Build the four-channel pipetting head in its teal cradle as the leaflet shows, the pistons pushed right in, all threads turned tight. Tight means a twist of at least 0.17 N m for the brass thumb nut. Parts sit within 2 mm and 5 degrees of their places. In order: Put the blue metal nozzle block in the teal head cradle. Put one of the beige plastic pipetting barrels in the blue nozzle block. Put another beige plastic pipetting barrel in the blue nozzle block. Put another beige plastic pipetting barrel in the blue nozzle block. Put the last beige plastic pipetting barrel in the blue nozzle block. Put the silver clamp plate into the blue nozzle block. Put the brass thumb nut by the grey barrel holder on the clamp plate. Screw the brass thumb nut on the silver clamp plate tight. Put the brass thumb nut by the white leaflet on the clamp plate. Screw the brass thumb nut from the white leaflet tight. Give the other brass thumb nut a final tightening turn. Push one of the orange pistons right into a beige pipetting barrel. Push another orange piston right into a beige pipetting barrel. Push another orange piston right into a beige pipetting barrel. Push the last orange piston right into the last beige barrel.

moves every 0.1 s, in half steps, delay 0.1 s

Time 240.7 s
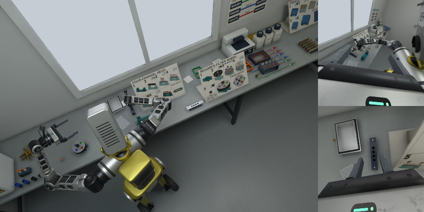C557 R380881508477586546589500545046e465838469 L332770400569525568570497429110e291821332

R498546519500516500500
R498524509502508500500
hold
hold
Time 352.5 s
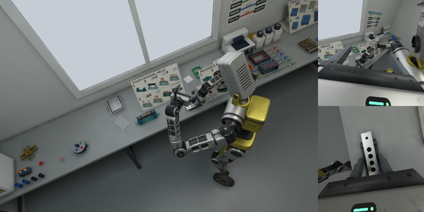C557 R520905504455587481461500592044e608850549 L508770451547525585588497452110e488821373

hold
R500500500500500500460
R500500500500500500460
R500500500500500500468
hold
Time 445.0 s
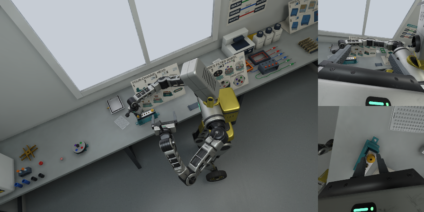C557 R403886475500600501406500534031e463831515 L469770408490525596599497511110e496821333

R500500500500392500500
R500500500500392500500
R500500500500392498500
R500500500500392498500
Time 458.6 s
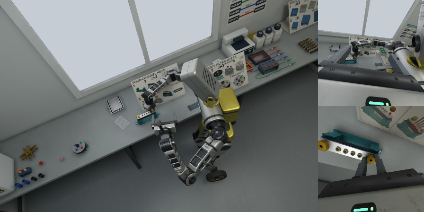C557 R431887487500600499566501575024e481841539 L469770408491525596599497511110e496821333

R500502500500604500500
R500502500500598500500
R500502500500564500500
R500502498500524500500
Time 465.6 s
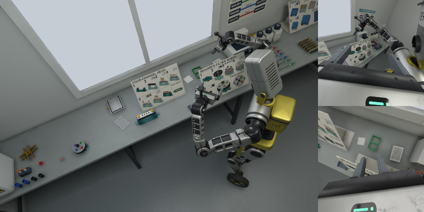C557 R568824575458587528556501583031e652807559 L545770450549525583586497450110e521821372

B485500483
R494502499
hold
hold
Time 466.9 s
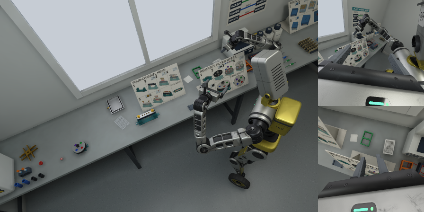C557 R584824577461587531563500578031e669807553 L551770454556525579582497443110e523821378

L500500502 B500500444
R502500500 L500500502 B500500435
B500500429
B500500425
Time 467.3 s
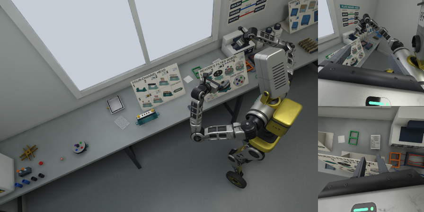C557 R612824584467587537575500566031e689807546 L558770469569525568571497429110e517821397

B500500424
R500500500 B500500424
B500500427
B500500432
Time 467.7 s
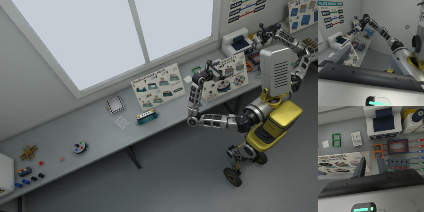C557 R649824585476587544588500547031e715807531 L570770486583525550553497415110e514821425

B500500440
B500500449
B500500460
R498500500 B500500472
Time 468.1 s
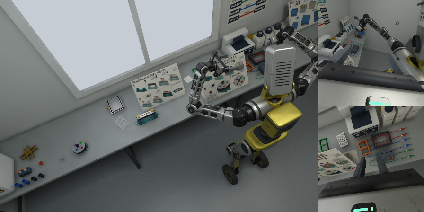C557 R676824580484587547595501531031e733807514 L581770496590525535537497407110e515821447

B500500485
R496500501 L498500498
hold
hold
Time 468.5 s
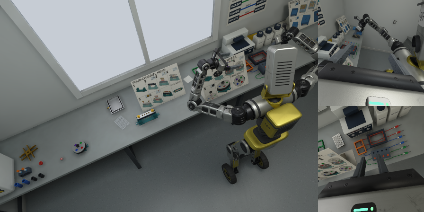C557 R681824579486587548596501527031e738807509 L583770498591525532534497406110e517821454

hold
hold
R500532500500502500500
R500566498500506500494
R502590498500508500500
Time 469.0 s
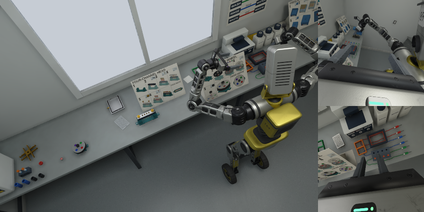C557 R681824579486587548596501527031e738808509 L583770498591525532534497406110e517821454

R500596498502508500500
R500598498502508500500
R500600498502508502500
R502600498502508502500
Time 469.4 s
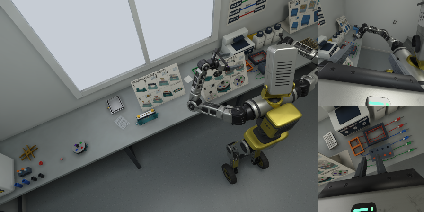C557 R681844579489586549598500522025e741811505 L583770498591525532534497406110e517821454

R502600498502508500500
R500596498500508500500
R499590496500508500500
R502570498502506500500
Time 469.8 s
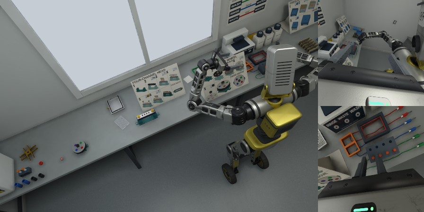C557 R681868578492586551599500515025e741816504 L583770498591525532534497406110e517821454

R500548498502504500500
R500524500
R500508500
hold
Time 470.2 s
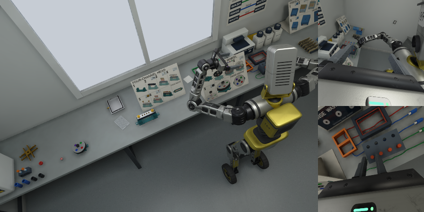C557 R681879578494585552599500512025e740819505 L583770498591525532534497406110e517821454

hold
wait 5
R499520506
R500538512
R500542510e490506510
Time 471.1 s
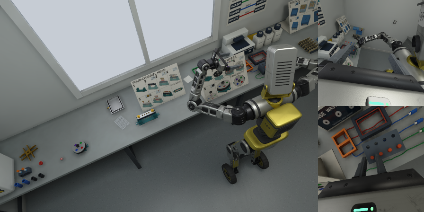C557 R681880578494585552599500512025e739820505 L583770498591525532534497406110e517821454

R499534506e491506508
R498528502500500502500
R500526500
R500514500
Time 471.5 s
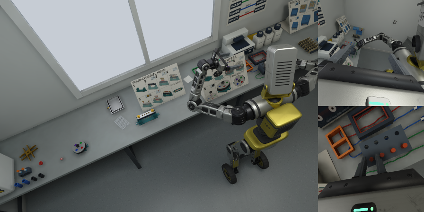C557 R681888580494585552599500512025e738822507 L583770498591525532534497406110e517821454

hold
hold
R500500500500500500475
hold
hold
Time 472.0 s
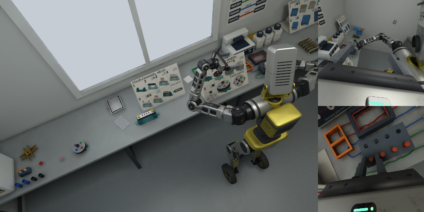C557 R681890580493585552599501512025e737822507 L583770498591525532534497406110e517821454

hold
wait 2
R500474500
R500448500
R502432500
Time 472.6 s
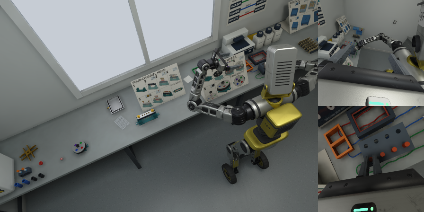C557 R681889580493585552599501512011e738822506 L583770498591525532534497406110e517821454

R500428500
R498412502
R498398502
R499392504
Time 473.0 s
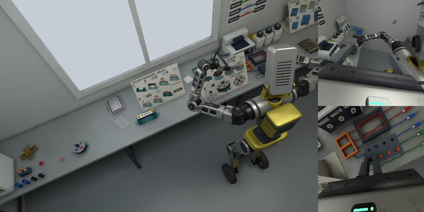C557 R681872580493585552599501512011e740817505 L583770498591525532534497406110e517821454

R499392506
R497392507
R496390509
R496392509e481476524
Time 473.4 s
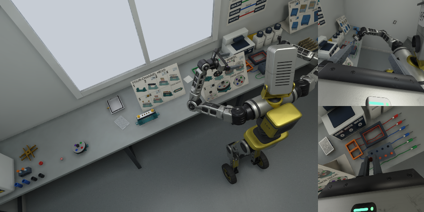C557 R681849581493585552599501512011e739813507 L583770498591525532534497406110e517821454

R498400509
R499422506
R499446504
R499472504
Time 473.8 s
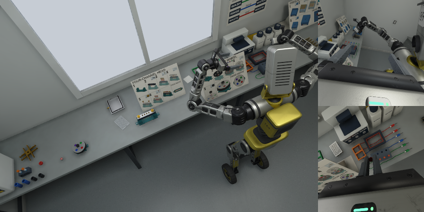C557 R680828583493585552599501512011e735809512 L583770498591525532534497406110e517821454

hold
hold
hold
hold
hold
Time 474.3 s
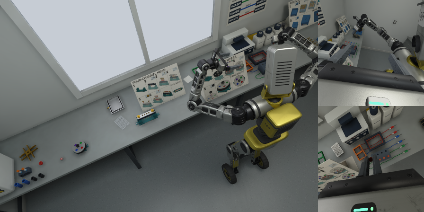C557 R680824583493585552599501512011e734808513 L583770498591525532534497406110e517821454

R500502500
hold
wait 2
B500500502
B501500506
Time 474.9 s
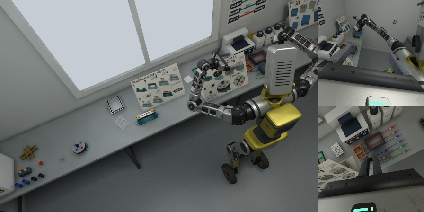C557 R680824583493585552599501512011e734808513 L583770498591525532534497406110e517821454

B503500512
B505500519
B507500527
R498500500 B508500533
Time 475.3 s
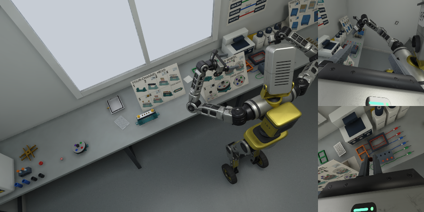C557 R673824586491585551599501516011e731808517 L580770497590525536538497407110e515821451

L498500498 B509500539
R498500500 B510501545
B512501550
B514501556
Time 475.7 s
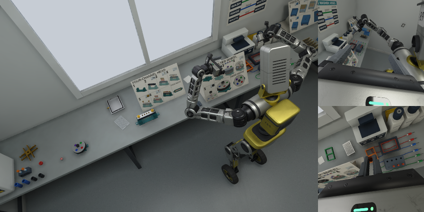C557 R651824593485585550596501528011e718808531 L570770493585525547549497413110e512821440

R498500500 B515501561
B515501565
B516501569
B517501573
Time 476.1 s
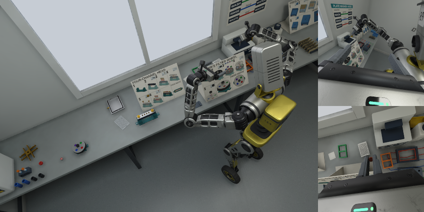C557 R616824599476585546589501545011e694808549 L555770485575525562564497423110e508821423

R498500498 B518501577
R498500498 B519501580
L500500498 B520501582
B520502583
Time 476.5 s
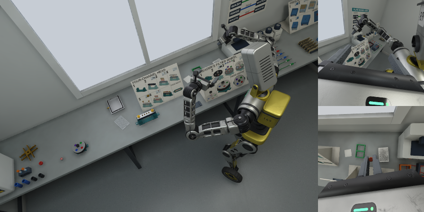C557 R572824596466585539576501565011e661808566 L540770472558525577580497441110e509821401

B520502584
B520502585
B520501586
B520501585
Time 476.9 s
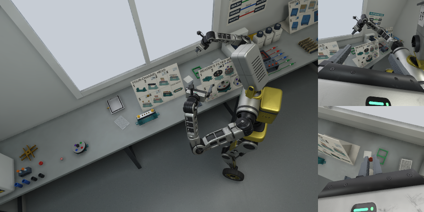C557 R527824582457585529557501582011e621808576 L527770453537525590593497463110e515821377

B520502584
B520502582
B519501581
B518501578
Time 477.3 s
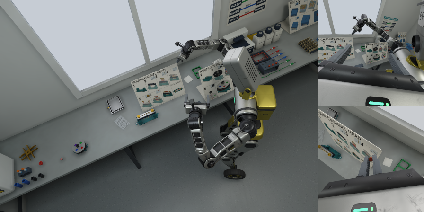C557 R487824557451585518535500594011e579808574 L519770433513525596599497487110e527821355

B518501575
B517501571
B516501568
B515501563
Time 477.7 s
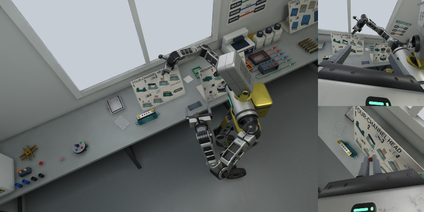C557 R458825528448585507513500599011e543808565 L517770413492525596600497509110e542821340

B514501558
R500500502 B512501553
B511501548
B510500542
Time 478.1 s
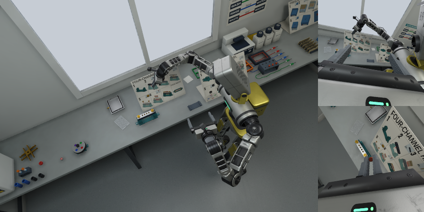C557 R441825501448585498496500600011e517808551 L518770398475525594596497526110e556821329

B509500536
R500500502 L498500502 B507500529
B505500523
B504500516
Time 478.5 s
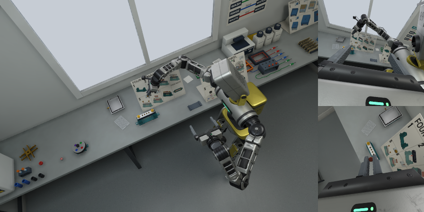C557 R433824484448585492486500599011e503808541 L520770390466525591593497536110e566821325

R501500504 B502500510
L498500502
hold
hold
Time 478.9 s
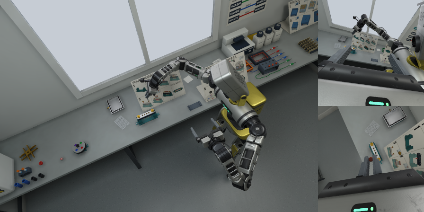C557 R431824480449585491483501599011e499808538 L521770388464525590592497538110e569821324

hold
L500500498
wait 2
R488532500500496500500
R475566499500490500500
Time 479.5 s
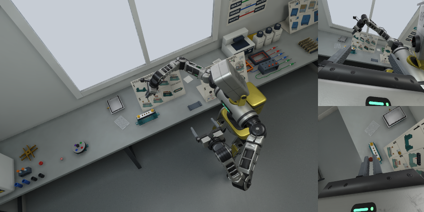C557 R431824481449585491483501599011e499808538 L521770388464525590592497538110e569821324

R467588501500486500500
R465594501500486500500
R465598499500484500500
R465598499500484502500
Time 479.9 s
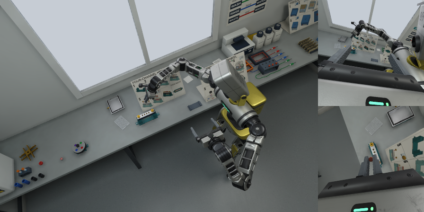C557 R425841481450586487475500597011e500812539 L521770388464525590592497538110e569821324

R467596499500486502500
R469590500500486500500
R478572501500488500500
R486552501500492502500
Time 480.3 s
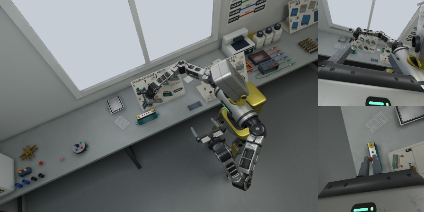C557 R418862480452586481464500593011e499818537 L521770388464525590592497538110e569821324

R494526499
hold
hold
hold
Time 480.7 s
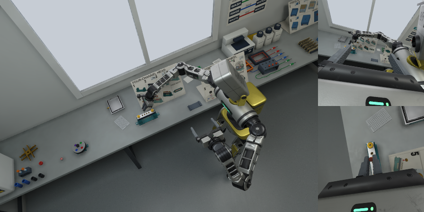C557 R416869480452585480461500592011e499820536 L521770388464525590592497538110e569821324

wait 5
R500498502
hold
hold
hold
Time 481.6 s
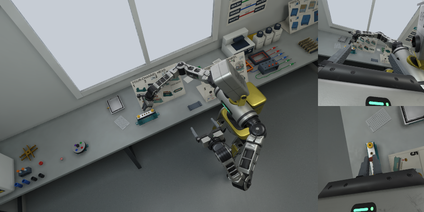C557 R416869481452585480461500592011e499820536 L521770388464525590592497538110e569821324

R484504493
R470508486
R470510486
R478508490
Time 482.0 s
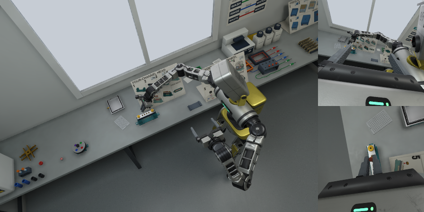C557 R412870479452585480461500592011e497821533 L521770388464525590592497538110e569821324

R489510496500500500500
R496514499
R500518500
R500518500
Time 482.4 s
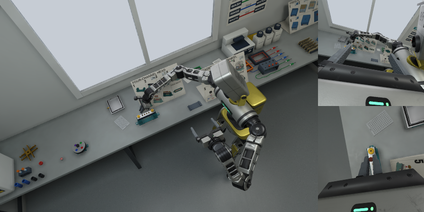C557 R410872478452585480461500592011e495823530 L521770388464525590592497538110e569821324

R500512500
hold
hold
hold
R500522500
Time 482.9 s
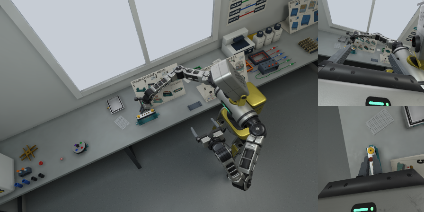C557 R410875478452585480461500592011e495824530 L521770388464525590592497538110e569821324

R500544500
R500550500
R500540500
R500522500
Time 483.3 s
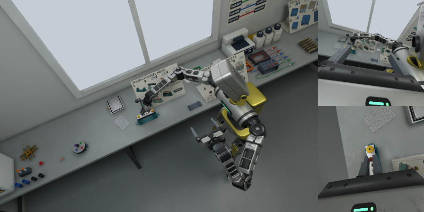C557 R410882478452585480461500592011e495826529 L521770388464525590592497538110e569821324

R500506500
hold
hold
R500502502500500500512
hold
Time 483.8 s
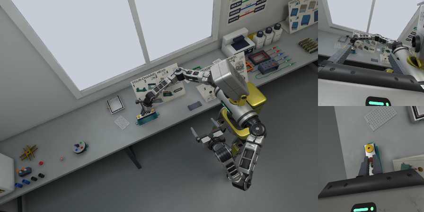C557 R410884478452585479461500592011e495827529 L521770388464525590592497538110e569821324

hold
hold
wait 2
R502468500e497480507
R506434499
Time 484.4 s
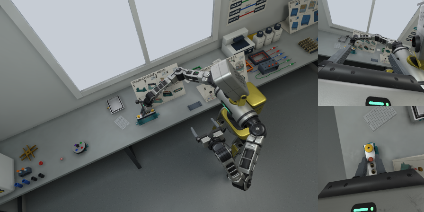C557 R410884478452585480461500592023e496827529 L521770388464525590592497538110e569821324

R516410501
R529408504
R538406506
R540408506
